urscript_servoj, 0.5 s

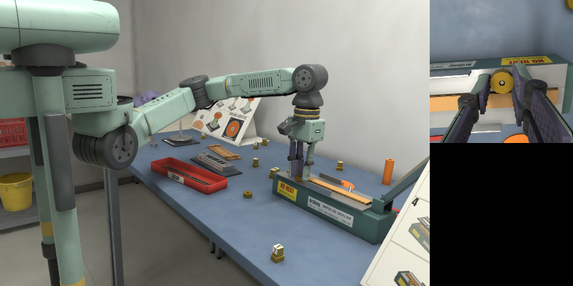R joints -27 103 78 101 75 99 109, 672 -207 947, 0 0 -100, 8 100 0, 24. Torso joints 618. Base. Camera 17 -745 1246, 55 79 -27, 82 -56 2
servoj([-0.4761, 1.8055, 1.3594, 1.7549, 1.3006, 1.7264, 1.9002])
rq_move(203)
set_torso([0.618])
set_base([0.000, 0.000, 0.0000])

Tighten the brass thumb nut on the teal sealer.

servoj([-0.4618, 1.7450, 1.3112, 1.7559, 1.3488, 1.7855, 2.8317])
rq_move(220)
set_base([0.000, 0.000, 0.0001])
